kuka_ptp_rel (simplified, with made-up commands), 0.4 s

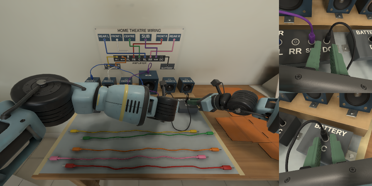R joints 129 64 -108 103 -107 23 19, 646 -283 63, 69 42 -58, 53 -85 2, 19. L joints 129 -2 -106 85 -140 65 91, 626 -127 75, 79 -21 -58, -27 -96 -1, 19. Torso joints 315. Base. Head 0 37. Camera 230 0 430, 80 0 -60, 0 -100 0

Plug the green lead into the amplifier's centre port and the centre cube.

R: PTP_REL {A1 8.63, A2 -0.15, A3 -2.11, A4 0.24, A5 14.04, A6 15.51, A7 -18.20}
R: GRIP(22.8)
L: PTP_REL {A1 8.42, A2 7.42, A3 1.50, A4 11.91, A5 18.38, A6 2.19, A7 -15.43}
L: GRIP(22.8)
SET_torso({t1 -2.1})
